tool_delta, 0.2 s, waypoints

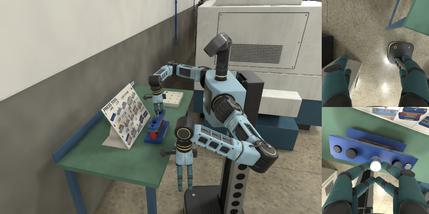R -27 711 1266, 9 100 1, -1 -1 100, 20, tips 18 -18 131, 19 19 131, -19 7 127, -19 -7 127. L 72 657 656, 0 100 0, -1 0 100, 112, tips 19 66 131, 19 -66 131, -19 -66 131, -19 66 131. Base. Camera 1738, -1 47 88, 100 3 0

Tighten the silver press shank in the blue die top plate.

R503490500507500575485t500510497i500486495m500499501r500501500 L500500500 B500500500
